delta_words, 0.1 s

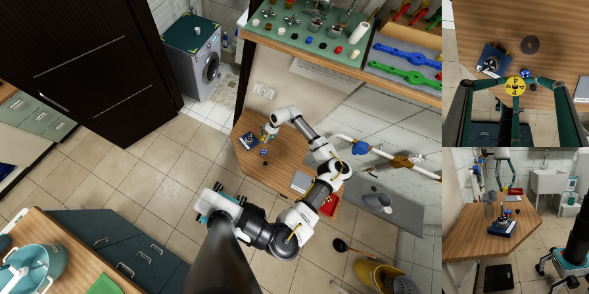R 308 988 445, 0 100 0, 57 0 -82, 38, tips 0 -26 198, 21 13 199, -21 14 198. Base. Camera 1977, 0 93 36, 100 0 0

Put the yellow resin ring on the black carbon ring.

R left 58 up 5 away 48 tipaway 0 close 15t500533488i459472478m540472480
